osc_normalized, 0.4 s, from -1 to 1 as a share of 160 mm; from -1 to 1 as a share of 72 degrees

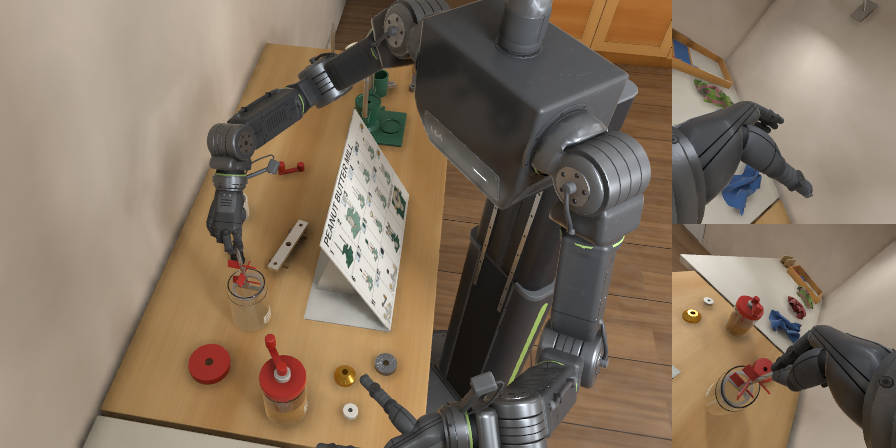R 460 -208 1041, 4 5 -100, 59 81 6, 0, tips 13 33 104, 20 40 105, 5 46 106, -8 36 48, -19 35 43. L 507 281 1260, 47 -88 -3, -88 -47 9, 81, tips 13 10 103, 18 -89 104, 3 -89 105, -11 -90 102, -24 -88 86. Base. Camera 684 555 1972, -34 -57 -75, -87 50 0

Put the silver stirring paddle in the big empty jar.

[-0.027, 0.034, -0.431, 0.000, 0.000, 0.000, 1.00, 0.000, 0.000, 0.000, 0.000, 0.000, 0.000, 0.000, 0.000, 0.000, 0.000, 0.000, 0.000, 0.000, 0.000, 0.000, 0.000, 0.000, 0.000, 0.000, 0.000, 0.000, -1.00, 0.000, 0.000, 0.000, 0.000, 0.000, 0.000, 0.000, 0.000, 0.000, 0.000, 0.000, 0.000, 0.000, 0.000, 0.000, 0.000, 0.000, 0.000]
